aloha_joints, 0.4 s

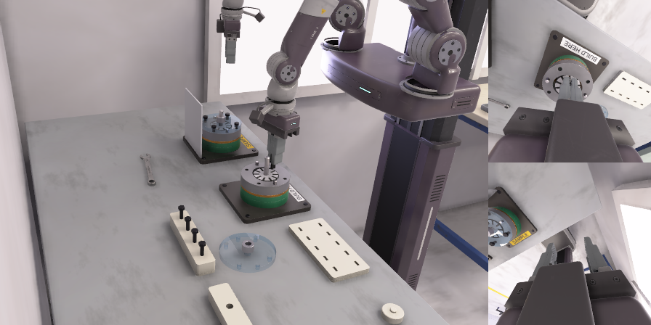R joints 33 15 22 110 0 33 -14, 348 -379 1053, 0 0 -100, -33 -94 0, 56. L joints -8 29 32 94 0 26 -155, 439 133 959, 0 0 -100, -27 96 0, 3. Torso joints 802. Base. Camera 978 1084 1527, -38 -79 -47, -91 41 6
[-0.147, 0.506, 0.551, 1.635, -0.008, 0.446, -2.709, 0.03, 0.584, 0.268, 0.378, 1.914, -0.001, 0.580, -0.243, 0.60, 0.802, 0.000, 0.000, 0.000]

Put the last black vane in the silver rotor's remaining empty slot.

[-0.144, 0.508, 0.553, 1.635, -0.009, 0.443, -2.712, 0.00, 0.584, 0.268, 0.378, 1.914, -0.001, 0.580, -0.243, 0.60, 0.802, 0.000, 0.000, 0.000]
